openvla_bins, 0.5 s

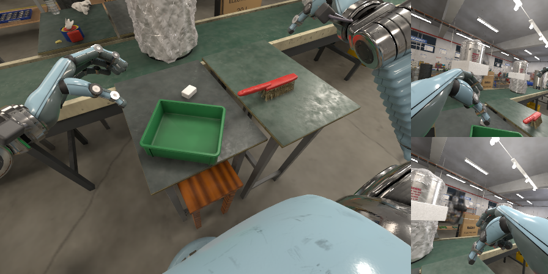R 228 -313 429, -39 -4 92, 27 -96 7, 81, tips 16 40 127, 26 137 127, 7 137 127, -9 63 71, -21 60 63. L -189 -117 382, 76 8 65, 11 96 -25, 74, tips 16 -44 128, 25 -134 128, 6 -134 127, -11 -136 122, -28 -138 106. Camera 1299, 0 -58 -82

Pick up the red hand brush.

133 146 163 115 164 69 191 128 128 128 128 128 128 128 128 128 128 128 128 128 128 128 151 153 147 140 92 161 174 128 128 128 128 128 128 128 128 128 128 128 128 128 128 128
